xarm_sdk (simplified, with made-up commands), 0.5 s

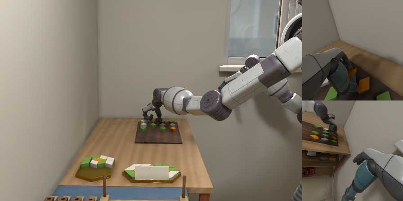R 528 -315 1004, 0 -1 -100, 100 0 0, 119, tips 21 -14 152, 30 130 154, 6 130 155. L 914 -30 844, 2 -38 -92, -100 -6 1, 14, tips 24 -34 133, 26 -80 135, 9 -55 93. Base. Camera -196 1636 1384, 55 -81 -20, -83 -56 1
right.set_servo_cartesian([528.3, -315.1, 1003.5, 180.0, 0.3, 90.1])
right.set_gripper_position(850)
right.move_thumb(21.3, -13.6, 151.9)
right.move_index(29.9, 129.6, 153.6)
right.move_middle(5.8, 130.3, 154.5)
left.set_servo_cartesian([913.7, -29.6, 843.6, 179.5, -22.4, -86.3])
left.set_gripper_position(97)
left.move_thumb(24.3, -33.6, 133.3)
left.move_index(26.0, -80.5, 135.0)
left.move_middle(8.7, -54.6, 92.9)
base.move(0.0, 0.0, 0.0)

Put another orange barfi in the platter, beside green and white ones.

right.set_servo_cartesian([528.0, -314.8, 1003.5, 180.0, 0.3, 90.1])
right.move_thumb(21.2, -13.5, 151.9)
left.set_servo_cartesian([913.6, -27.7, 858.2, 179.5, -22.4, -86.1])
left.set_gripper_position(0)
left.move_thumb(25.2, -41.7, 130.3)
left.move_index(28.0, -70.2, 132.2)
left.move_middle(8.8, -53.9, 85.1)
